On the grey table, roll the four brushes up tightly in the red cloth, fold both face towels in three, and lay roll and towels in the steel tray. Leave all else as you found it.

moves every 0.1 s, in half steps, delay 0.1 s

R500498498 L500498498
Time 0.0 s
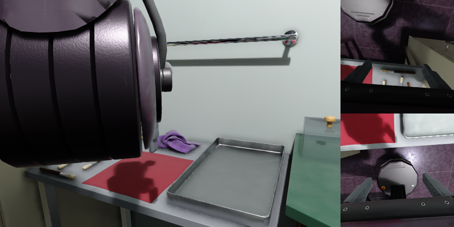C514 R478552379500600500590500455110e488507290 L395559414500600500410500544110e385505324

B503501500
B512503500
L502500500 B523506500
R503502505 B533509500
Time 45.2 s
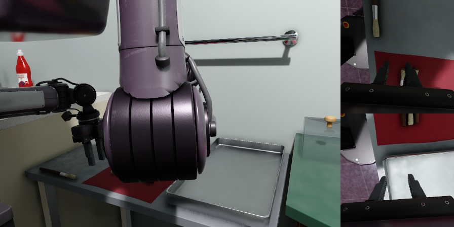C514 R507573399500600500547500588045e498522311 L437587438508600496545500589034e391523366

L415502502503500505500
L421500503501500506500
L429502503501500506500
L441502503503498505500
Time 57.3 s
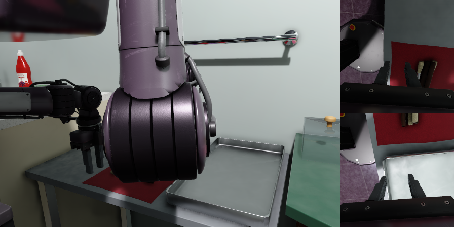C514 R507573400500600500547500588045e498522311 L442587424500600500547500588032e374520366

R444514508 L500504498
R437516510 L500506500
R441516511 L500508500
R447518510 L500508498
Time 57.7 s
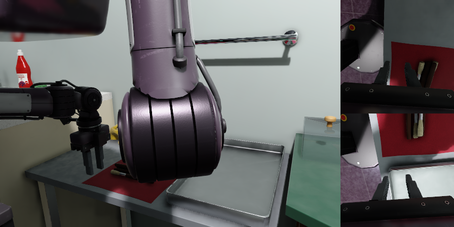C514 R497576401500600500547500588031e501522312 L442588424500600500547500588032e374520366

R450520507 L500506498
R454520506 L500506498
R460520507 L500506498
R466520505 L500506498
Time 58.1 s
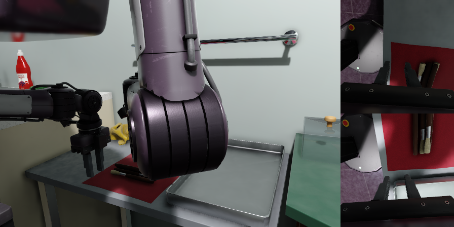C514 R486581403500600500547500588031e502523315 L442590424500600500547500588032e375520366

R472522502 L500506500500500502500
R476524503 L500506500
R480524502 L498506498
R484524501 L498508498
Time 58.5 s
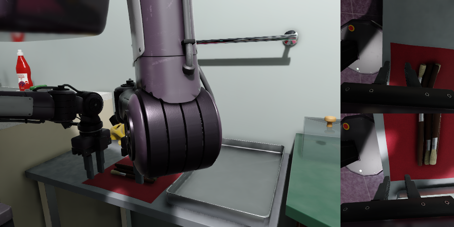C514 R480586405500600500547500588031e501523318 L442591424499600500547500588032e375521367

R486526501 L500508498
R488528501 L500506498
R492526500 L500506498e507500496
R496516499 Le507500496
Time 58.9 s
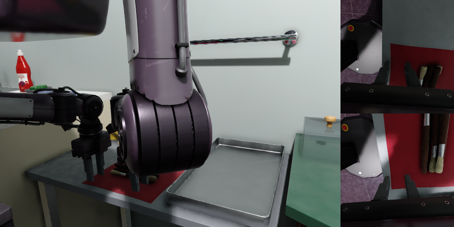C514 R478591405500600500547500588031e499524319 L442593424499600500547500588032e375521367

hold
hold
R500498498
R500500498 L500500500502500500500
R502506502 L500506502
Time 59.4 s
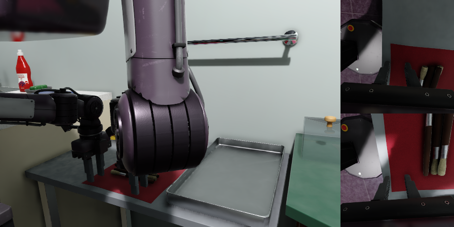C514 R477593405500600500547500588031e498524319 L442593424499600500547500588032e376521366

R503512505 L502512502
R503512505 L503512503
R502510502 L503510503
R500506500 L500508500
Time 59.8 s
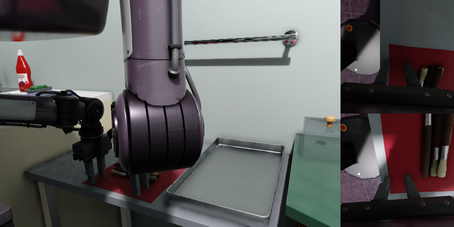C514 R478595406500600500547500588031e497524320 L442595425500600500547500588032e377521366

R500506498 L500506498
hold
R500502498 L502500500
L500500500
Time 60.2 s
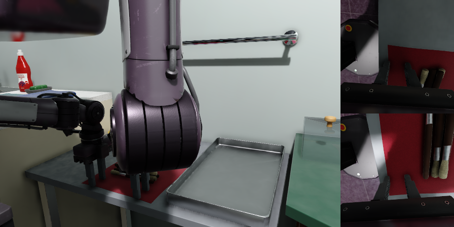C514 R478597406500600500547500588031e496524320 L442597425500600500547500588032e378521366

hold
L500500498
hold
hold
R500502498 L500500498
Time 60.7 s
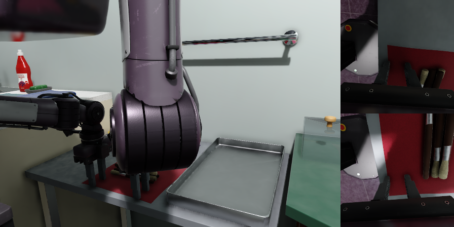C514 R478597406500600500547500588031e496524320 L443597425500600501547500588032e378521366

L500502498
R500502498500498500500 L500504498
L500506498
hold
